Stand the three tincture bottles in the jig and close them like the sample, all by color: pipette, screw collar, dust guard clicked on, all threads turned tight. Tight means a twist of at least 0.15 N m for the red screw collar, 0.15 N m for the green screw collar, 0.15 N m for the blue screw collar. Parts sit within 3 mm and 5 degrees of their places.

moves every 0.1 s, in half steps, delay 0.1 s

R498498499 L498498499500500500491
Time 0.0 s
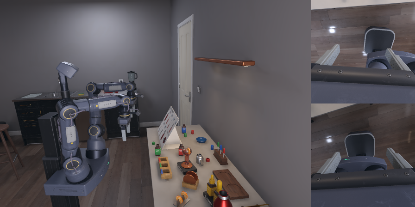C515 R450625524500600500493500400110e387563479 L450620616500600500493500400110e372565629

R494500492500502500500 L506506496
R488504479500504500500 L516516490500502500466
R477508455500508500500 L535534484500504500500
R466512430500512500500 L554552475500508500460
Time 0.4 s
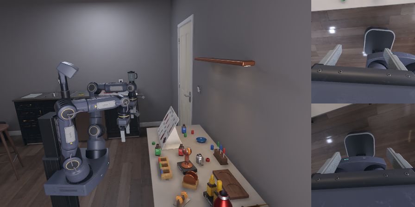C515 R449626521500600500491500400110e385563477 L453623614500600500492500400093e375565628

R458516415500516500500 L567566469500508500472
R457518413500516500500 L572568466501508498500
R455518410500518500500 L574570467501508498500
R455516410500518500500 L573570469501510498500
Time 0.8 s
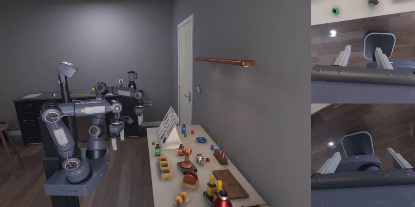C515 R439630500500600500477500403110e367565469 L470639607499600500485500401058e396566627

R455516410500516500500 L573570469499510497500
R455518410498516499500 L573570469499508497500
R454518408497518501500 L570572470501508498500
R455516410499518502500 L568574471501508498500
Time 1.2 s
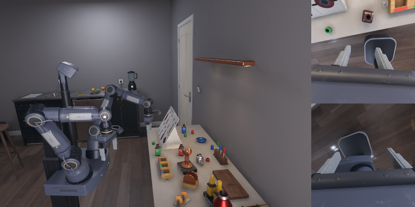C515 R429634480500600500465500406110e352568467 L486655600499600500478500402058e416572623

R455516410500518500500 L560570475501508498500
R455518410498518499500 L548562480501506498500
R457518413498516499500 L530546486499504497500
R457516411500516500500 L512532495
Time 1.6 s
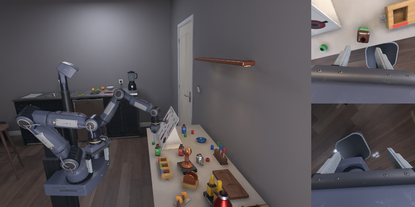C515 R420638460500600500453501412110e342570470 L497669595500600500474500404058e429580619

R459514420499514502500 L502518501
R466512435497512501500 L499506502500502500500
R477508455498510499500
R484506470
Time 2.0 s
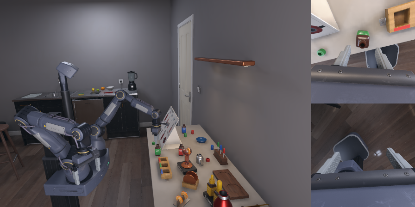C515 R413641446500600500445500416110e340570472 L497672595500600500473500404058e430581619

R492502485e499502496 L498498499
hold
hold
R497498501
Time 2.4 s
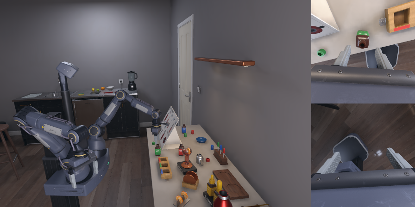C515 R412642443500600500444500417110e340570471 L497672595500600500473500404058e430581619

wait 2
L497498501
R497498503
L496498501
hold
L497498501
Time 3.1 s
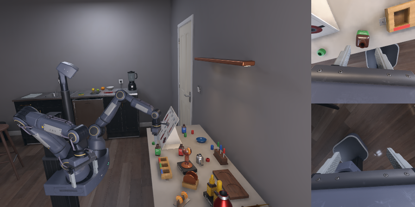C515 R412641444500600500444500417110e340570471 L497672595500600500473500404058e430580619

L499498502
L499500502
L501512503
L503526503
L501538503
L501544503
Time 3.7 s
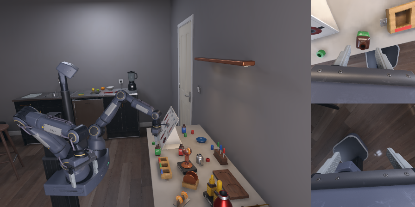C515 R412641444500600500444500417110e340570471 L498674595500600500473500404058e431582619

L500546500
L500544500
L497532501
L497518501
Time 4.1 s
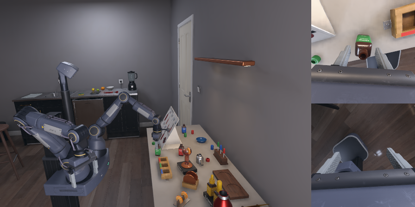C515 R412641444500600500444500417110e340570471 L498686596500600500473500404058e436586619

L498506499
hold
hold
L497500501500500500460
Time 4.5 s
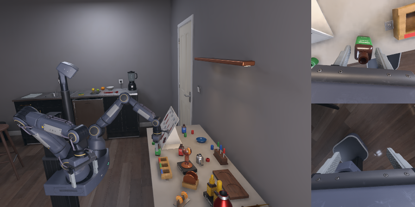C515 R412641444500600500444500417110e340570471 L498687596500600500473500404058e436586619

L497500501500500500460
L499498502501500498460
L500498500
L498498499500500500500
L497498501500500500460
L499498502500500500490
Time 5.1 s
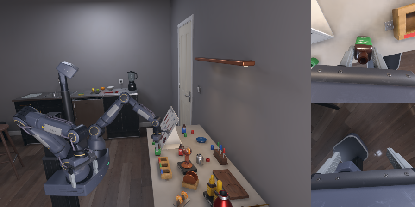C515 R412641444500600500444500417110e340570471 L498687596500600500473500404040e436586619

L499498502500500500490
L498498499500500500490
hold
hold
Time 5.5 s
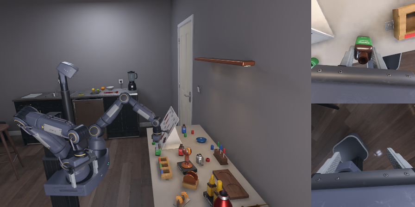C515 R412641444500600500444500417110e340570471 L498687596500600500473500404040e436586619

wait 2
L497482501500498500500
L498462499
L500432494500494500500
L502408486498488499500
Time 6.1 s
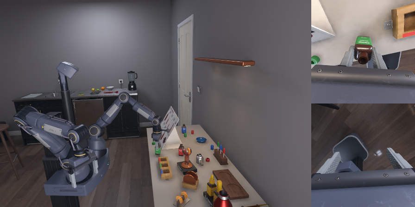C515 R412641444500600500444500417110e340570471 L498684595500600501473501404040e435585618

L506402468498486499500
L510408451500486500500
L514428431502486501500
L519444416500486500500
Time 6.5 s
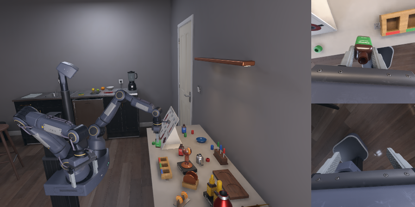C515 R412641444500600500444500417110e340570471 L500662587500600500484500401040e431579612

L520466406500486500500
L522482400500486500500
L522498400498488499500
L521514402498488499500
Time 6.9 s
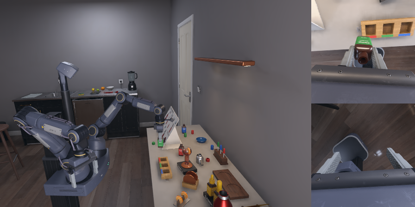C515 R412641444500600500444500417110e340570471 L504656568500600501494501400040e436582603

L519538416501486498500
L514558431501486498500
L508564456498488499500e527538473
L505562478498492499500
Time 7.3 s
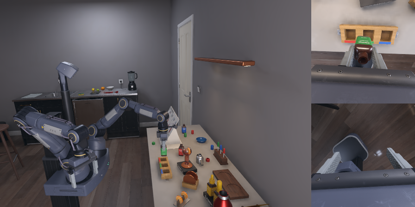C515 R412642443500600500444500417110e339571472 L509666547500600501505501400040e444593588

L501546496500494500500
R497498501 L498526499
L497510501
hold
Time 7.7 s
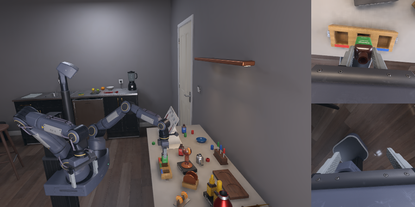C515 R412641443500600500444500417110e339571472 L510675546500600500509500400040e446596587

hold
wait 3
L499498504
hold
hold
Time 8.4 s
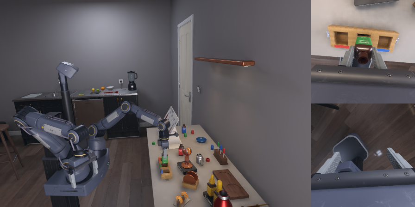C515 R412642443500600500444500417110e340571472 L510675546500600500509501400040e446596587

hold
L496506501
L493514502498502499500
L495520503
L497524501
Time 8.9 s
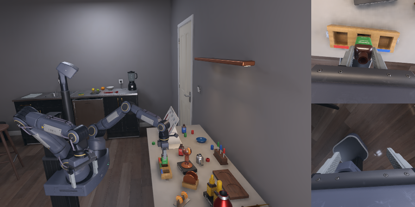C515 R412642443500600500444500417110e340571472 L509677546500600500508500400040e446596587

L499530502
L499528502
L499522502
L497512501
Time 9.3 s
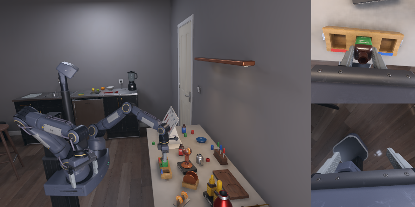C515 R412642443500600500444500417110e340571472 L509683546500600500508500400040e448598587

L497504501
hold
hold
E491500
E468500
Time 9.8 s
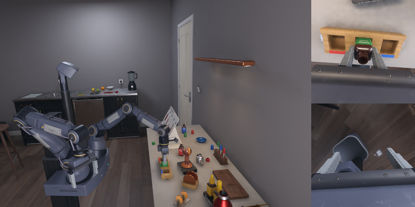C515 R412642443500600500444500417110e340571472 L509685546500600500508500400040e448599587

E437501
E411501
E403501
E416501
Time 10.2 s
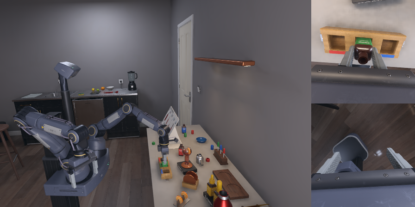C515 R412642443500600500444500417110e340571472 L509685546500600500508500400040e448599587

L498498502 E446500
hold
hold
hold
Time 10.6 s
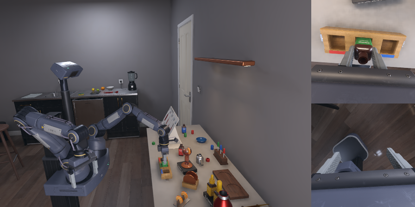C515 R412642443500600500444500417110e340571472 L509685546500600500508500400040e448599587

hold
hold
hold
L498498502500500500511
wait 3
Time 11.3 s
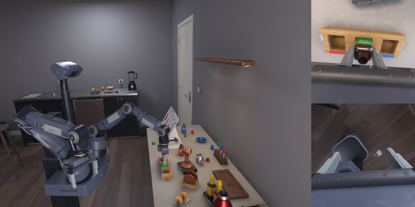C515 R412642443500600500444500417110e340571472 L509685546500600500508500400040e448599587

hold
hold
R498494502 L498496500
R498482502e502482500 L498484500e500484500
R498466502e502464500 L498466502e500466502
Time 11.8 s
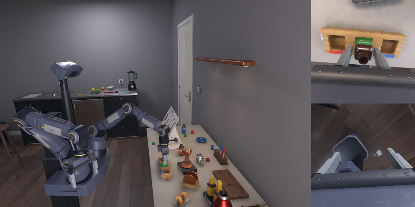C515 R412641443500600500444500417110e339569471 L509685546500600500508500400051e448597587

R498454502e502458500 L498452502e500456502
R498446502e500458500 L498446502e498454500
R498452502e500460500 L498452500e498458500
R497458503e502460500 L498458502e500460500
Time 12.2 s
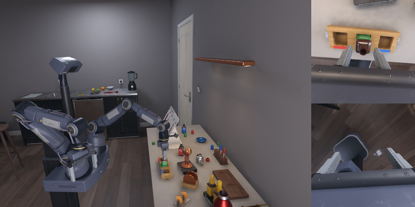C515 R412630443500600500444500417110e339560471 L509674546500600500508500400051e448587587

R497458503e502458500 L498458502e500460500
R498464502e502458500 L498464502e502462500
R498474502e504462499 L498476500e504468499
hold
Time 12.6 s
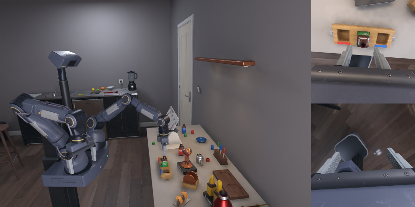C515 R412623443500600500444500417110e339553471 L509667546500600500508500400051e448581587

L498498502
hold
hold
hold
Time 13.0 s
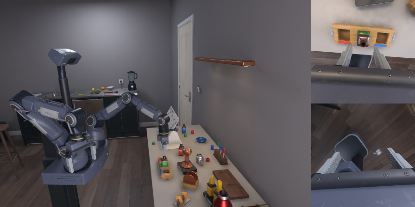C515 R412622443500600500444500417110e339551471 L509666546500600500508500400051e448579587

B502500499
B510498494
B523495486
B536492478
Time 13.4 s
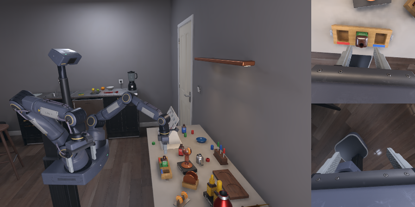C515 R413621442500600500442500418110e343551470 L513665542500600500506500400051e454579584

B547490472
R502500500 B555488468
B558488466
B559487465
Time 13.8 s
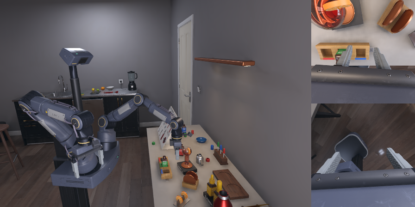C515 R425622431500600500436500423110e353551467 L532666523500600500498500400051e472579572

B555488466
B549489470
B540491475
B529494482
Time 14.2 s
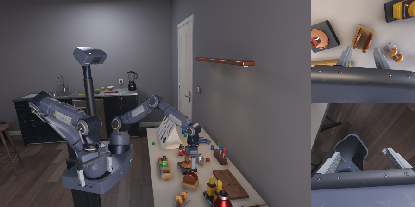C515 R437622416500600500428500431110e371551459 L553666497500600500487500401051e501579550

B516497490
hold
hold
hold
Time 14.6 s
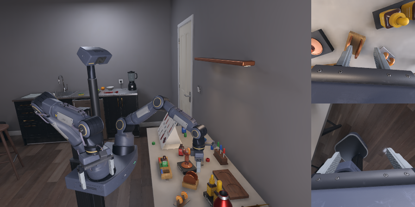C515 R438622414500600500427500432110e373551458 L556666492500600500485500401051e505578546

hold
hold
hold
hold
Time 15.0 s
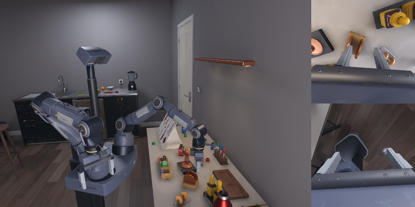C515 R438622414500600500427500432110e374551458 L556666492500600500485500401051e505579546

L498482505
L498462510500502500503
L497442526
L493432547500502500505
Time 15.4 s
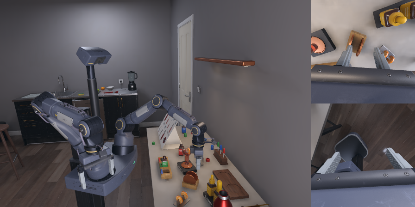C515 R438622414500600500427500432110e374551458 L556658495500600500484500401054e504575549

L490440573500504500500
L489450594500504500500
L487468603500504500500
L487480608
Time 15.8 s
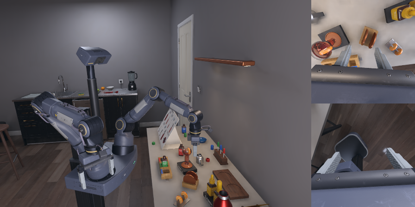C515 R438622414500600500427500432110e374551458 L554648511500600500482500402056e500566559

L487490608500504500500
L487494610501504502503
L486500612501504502500
L486504611500504500500
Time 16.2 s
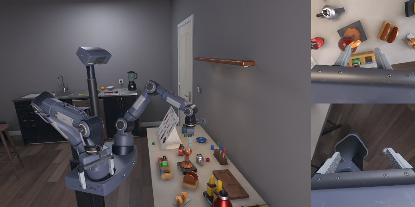C515 R438622415500600500427500432110e374551458 L551647537500600500479500402056e491557578

L486508611
L488510605500504500500
L488514605
L487520608502504499500
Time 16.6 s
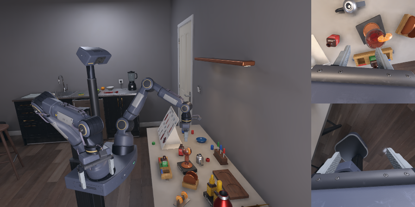C515 R438622415500600500427500432110e374551458 L548649561500600499476499403059e485554590

L487526603
L486534602501504502500
L487546595
L491556579500504500500
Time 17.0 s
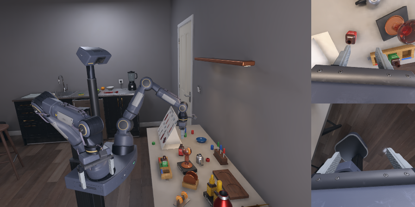C515 R438622415500600500427500432110e374551458 L546657583500600500473500404059e482555597

L492564559
L494560534502502499500
L497546517
L498528505
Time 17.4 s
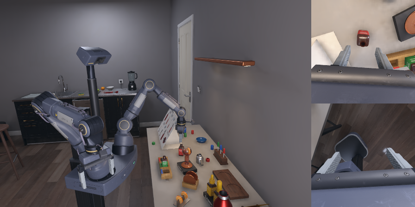C515 R438622415500600500427500432110e374551458 L545670592500600500472500404059e487559600

L498514501
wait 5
L497498499
hold
L497498499
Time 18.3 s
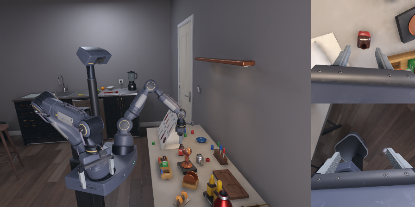C515 R438622415500600500427500432110e374551458 L545672592500600500472500404059e488560600

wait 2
L497510499
L499522498499502498500
L500540500
L500552500
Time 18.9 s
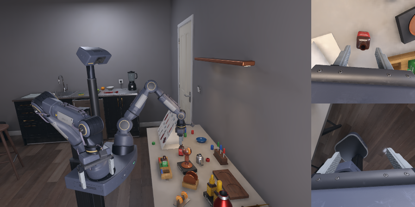C515 R438622415500600500427500432110e374551458 L545676592501600500471500404059e491562600

L498550501
L498542501
L497528499e515518508
L497514499e508512507
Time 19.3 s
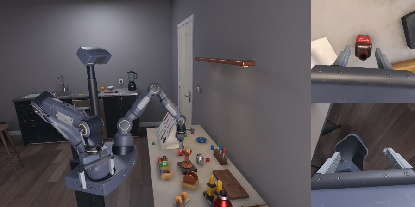C515 R438622415500600500427500432110e374551458 L545685592500600500471500404059e496566600

L498504501e505506502
L500500500e502502499
Le502502499
L498498501500500500460
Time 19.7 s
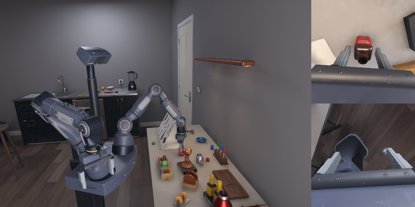C515 R438622415500600500427500432110e374551458 L545688591501600500471500404059e497568601

L498498501500500500460
L498500501500500500460
hold
L498498501500500500460
L497498499500500500490
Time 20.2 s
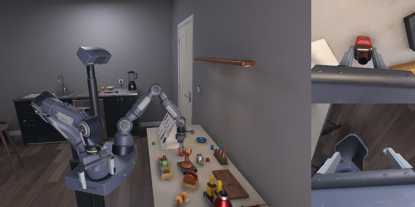C515 R438622415500600500427500432110e374551458 L545688592500600500471500404040e497568601

L497498499500500500490
L498498501500502500490
L498498501
hold
hold
